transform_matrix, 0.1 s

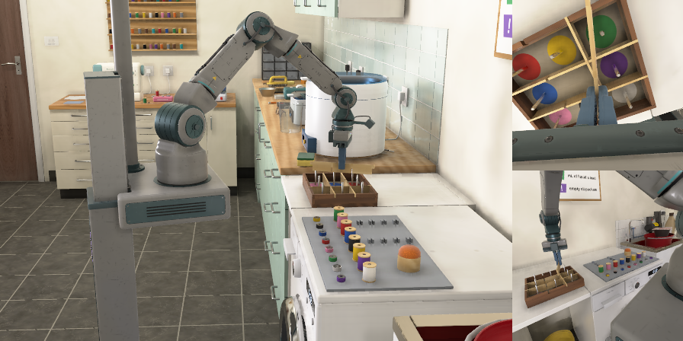R 601 96 118, 0 -1 -100, -53 -85 0, 3. Base. Camera -198 -1643 624, 27 93 -27, 96 -28 0
matrix: 0.846 -0.533 0.004 0.601 -0.533 -0.846 -0.005 0.096 0.006 0.003 -1.000 0.118; gripper: 0.003
base: 0.000 0.000 0.000

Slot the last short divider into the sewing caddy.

matrix: 0.926 -0.378 0.006 0.611 -0.378 -0.926 -0.001 0.139 0.005 -0.001 -1.000 0.116; gripper: 0.000
